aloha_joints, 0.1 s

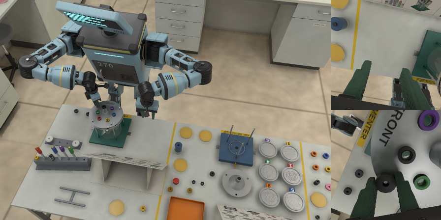R joints 116 24 -106 130 91 -75 -28, 297 -64 215, 0 0 -100, 74 67 0, 28. L joints 127 61 -102 121 -78 91 -121, 389 283 313, 0 0 -100, 0 -100 0, 45. Torso joints 486. Base. Camera 1203 547 1539, -58 -12 -81, -21 98 0
[2.212, 1.073, -1.784, 2.116, -1.356, 1.581, -2.112, 0.41, 2.030, 0.411, -1.845, 2.262, 1.586, -1.308, -0.487, 0.26, 0.486, 0.000, 0.000, 0.000]

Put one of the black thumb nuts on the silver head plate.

[2.213, 1.073, -1.783, 2.115, -1.356, 1.581, -2.113, 0.41, 2.035, 0.407, -1.849, 2.257, 1.591, -1.304, -0.047, 0.00, 0.486, 0.000, 0.000, 0.000]
